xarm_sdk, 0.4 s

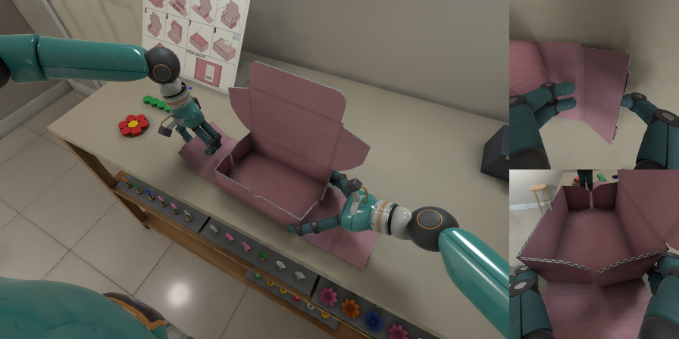R 510 -104 791, 10 87 -48, 99 -11 0, 126, tips 0 -83 140, 12 84 139, -12 80 142. L 529 208 786, -2 -21 -98, 10 97 -21, 48, tips 0 33 130, 12 -32 131, -12 -32 131. Base. Camera 206 -155 1320, 49 31 -81, 48 -87 -4
right.set_servo_cartesian([509.7, -104.4, 791.4, 179.8, -61.5, 83.8])
right.set_gripper_position(850)
right.move_thumb(0.0, -82.8, 139.6)
right.move_index(11.5, 84.0, 139.0)
right.move_middle(-11.5, 79.8, 142.2)
left.set_servo_cartesian([528.5, 208.5, 785.6, -168.0, 0.3, 174.1])
left.set_gripper_position(323)
left.move_thumb(0.0, 33.2, 129.7)
left.move_index(11.5, -31.9, 131.0)
left.move_middle(-11.5, -31.7, 130.9)
base.move(0.0, 0.0, 0.0)

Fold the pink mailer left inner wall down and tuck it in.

right.set_servo_cartesian([509.0, -104.1, 786.6, 180.6, -61.4, 83.2])
right.move_thumb(0.0, -65.5, 146.3)
right.move_index(11.5, 82.4, 139.7)
right.move_middle(-11.5, 49.0, 151.0)
left.set_servo_cartesian([525.5, 171.3, 838.3, -162.4, 0.1, 174.1])
left.set_gripper_position(319)
left.move_thumb(0.0, 32.3, 129.7)
left.move_index(11.5, -32.4, 130.6)
left.move_middle(-11.5, -32.2, 130.4)
base.move(0.2, 0.0, 0.0)
